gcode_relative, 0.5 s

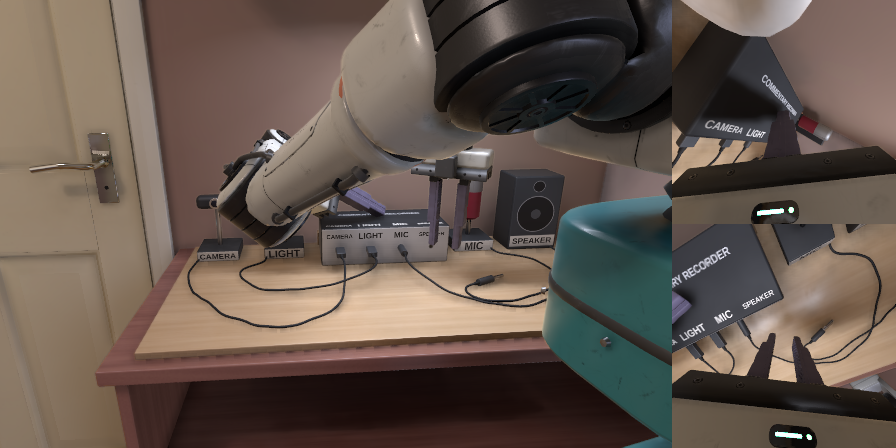R 505 -11 86, 1 1 -100, -71 -70 -1, 31. L 647 65 109, 19 -82 -53, 55 -36 75, 0. Base. Camera -162 397 369, 91 -27 -32, -29 -96 -1

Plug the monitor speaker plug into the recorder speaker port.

T1 G91 G1 X-33.6 Y-34.4 Z0.0 A-0.2 B0.2 C-20.4 S30.8
